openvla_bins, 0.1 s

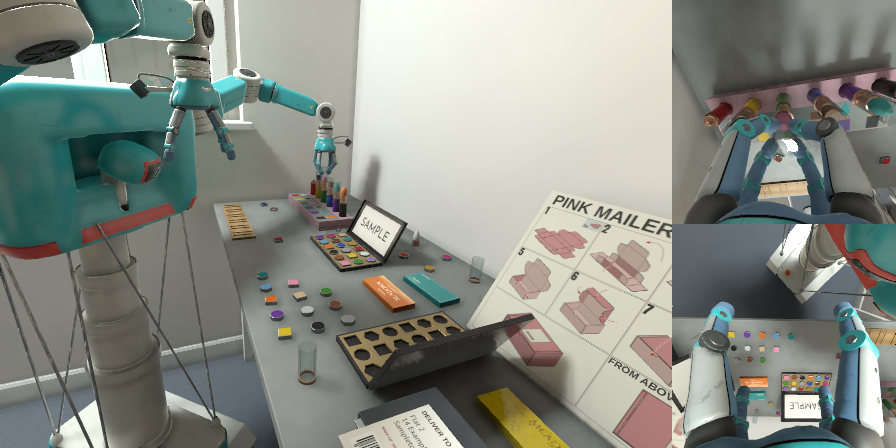R -260 -140 661, -4 94 33, 37 -29 88, 126, tips 0 -73 123, 72 0 123, 0 72 123, -72 0 123. L -42 -202 1324, -3 94 34, 85 20 -49, 20, tips 0 16 122, 15 0 123, 0 -18 122, -18 0 122. Base. Camera 402, 4 -94 -33

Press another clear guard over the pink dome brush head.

128 128 128 128 128 128 255 128 128 128 128 128 128 128 128 128 128 128 128 128 134 130 128 128 128 11 128 128 128 128 128 128 128 128 128 128 128 128 128 128 128
